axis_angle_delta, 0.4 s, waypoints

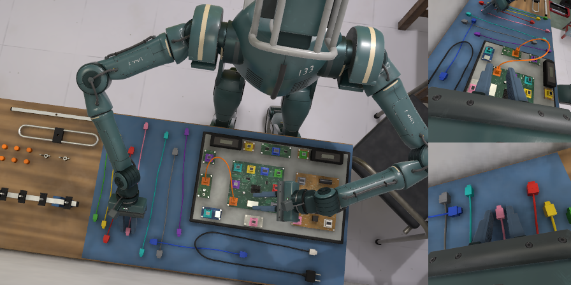R 590 -385 17, 71 2 -70, 1 -100 -1, 25. L 456 2 160, 8 -82 -57, -100 -9 -1, 26. Base. Camera 565 -121 1420, -21 -2 -98, -15 99 1

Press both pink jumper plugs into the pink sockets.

right position: 0.0 0.0 0.1; gripper: 0.2
left position: 0.0 0.0 0.0
